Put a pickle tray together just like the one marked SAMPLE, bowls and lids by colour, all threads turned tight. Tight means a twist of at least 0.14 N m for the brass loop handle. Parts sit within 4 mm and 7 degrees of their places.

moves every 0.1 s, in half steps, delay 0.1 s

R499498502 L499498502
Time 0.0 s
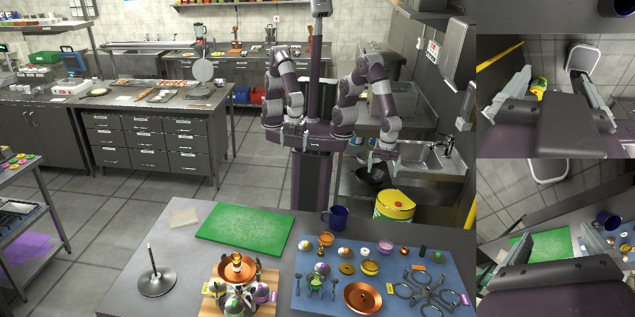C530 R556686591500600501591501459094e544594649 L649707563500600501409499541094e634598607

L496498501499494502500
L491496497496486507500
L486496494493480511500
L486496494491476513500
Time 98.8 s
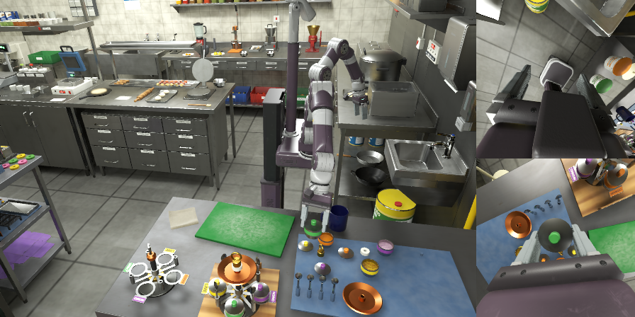C530 R557701470486594469409500541061e571605544 L673706717515598485510483402094e625599701

hold
hold
B497500500
B490499500
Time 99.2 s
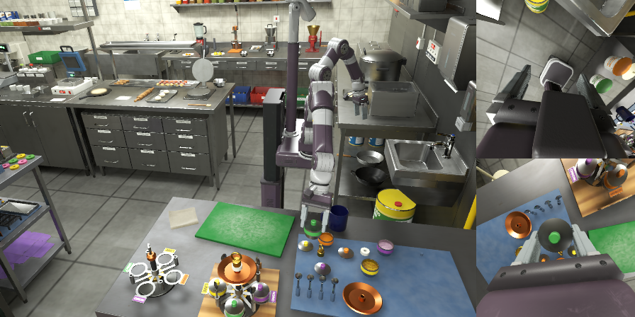C530 R556701470486594469409500541061e570605544 L673706717515598485510483402094e625599701

B483497500
B476496500
B469496500
B463495500
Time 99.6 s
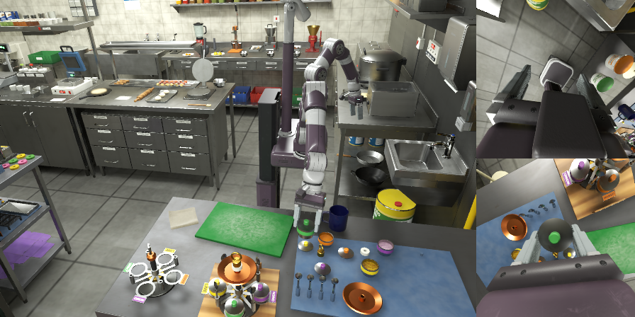C530 R546701471486594469409500541061e560605545 L663706718515598485510483402094e614599702

B457494500
B452493500
B446492500
B442492500
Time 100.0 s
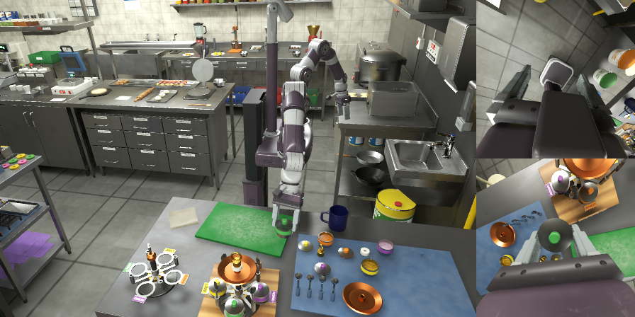C530 R526701473486594469409500541061e540605547 L643707720515598485510483402094e594599704

B438491500
B435491500
B432491500
B430490500
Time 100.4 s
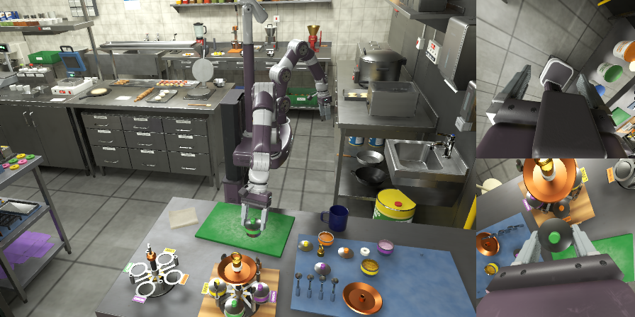C530 R498701475486594469409500541061e512605549 L614706723515598485510483402094e566599707

B429490501
B428490501
B428490500
B428490500
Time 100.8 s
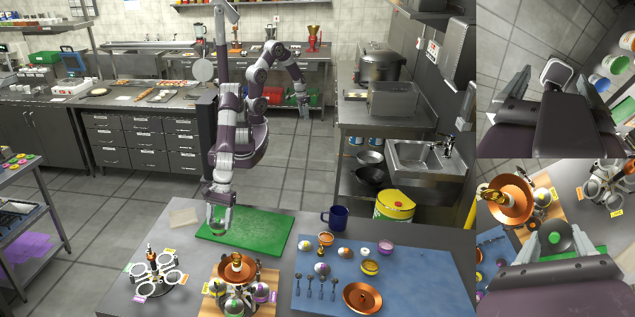C530 R466701478486594469409500541061e480605552 L583706726515598485510483402094e535599710

B430490500
B433491500
B435491500
B439491500
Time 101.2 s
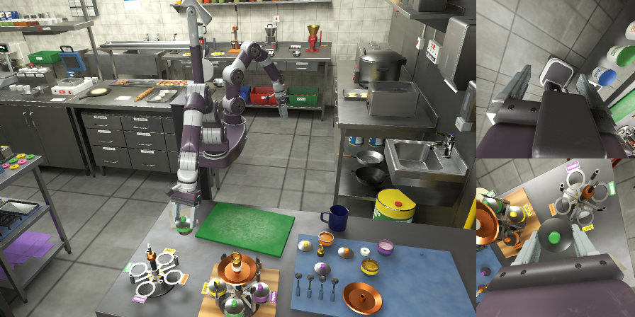C530 R437701481486594469409500541061e451605555 L553706729515598485510483402094e505599712

B443492500
B448493500
B453493500
B458494500
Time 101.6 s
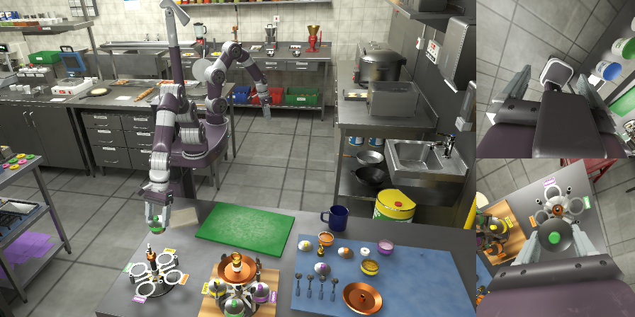C530 R413701484487594469409501541061e428605557 L529706731515598485510483402094e482599715

B464495500
B471496500
B478497500
B485498500
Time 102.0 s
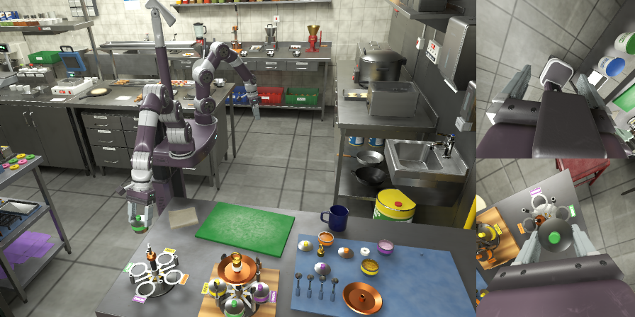C530 R400701485487594469409501541061e415605559 L516706732515598485510483402094e469599716

B492499500
hold
hold
hold
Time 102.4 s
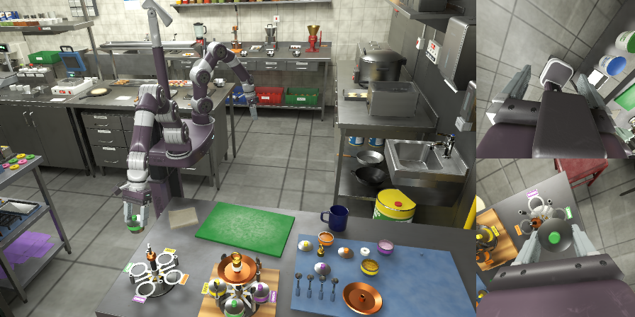C530 R399701485486594469409500541061e413605559 L515706732515598485510483402094e467599716

hold
hold
R496514499
R494534495
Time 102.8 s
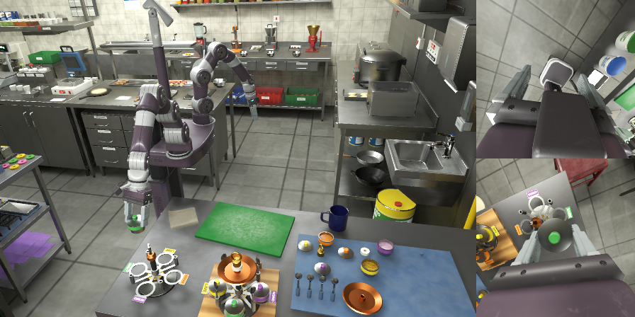C530 R398702485486594469409500541061e413606558 L515706732515598485510483402094e467599716

R490558488
R487576483
R487586483
R487586483
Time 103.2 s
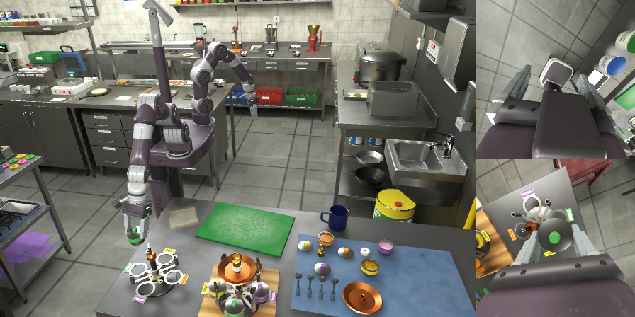C530 R396718481486594469409500541061e410615549 L515706732515598485510483402094e467599716

R488570489
R492548494
R496524499
hold
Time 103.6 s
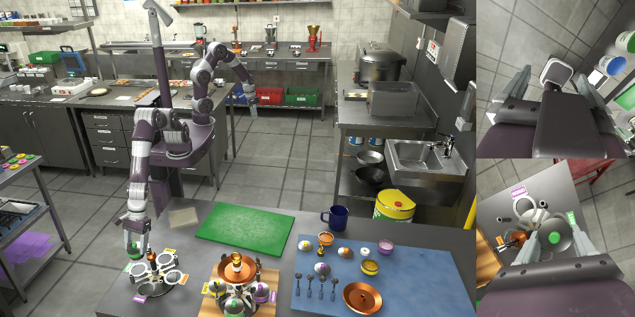C530 R394730479486594469409500541061e408623543 L515706732515598485510483402094e467599716

R501496502
hold
hold
hold
R497508497
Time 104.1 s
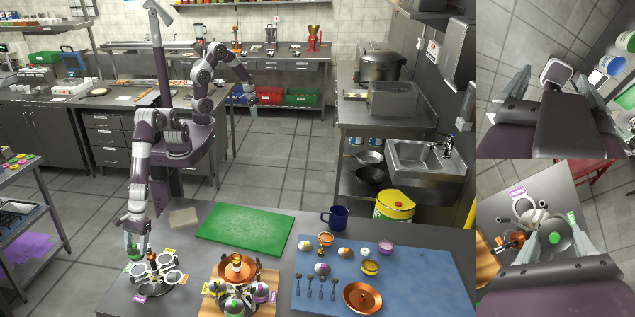C530 R394730479486594469409500541061e408624543 L515706732515598485510483402094e467599716

R493522492498500501500
R493536492
R494542493496500501500
R497536497
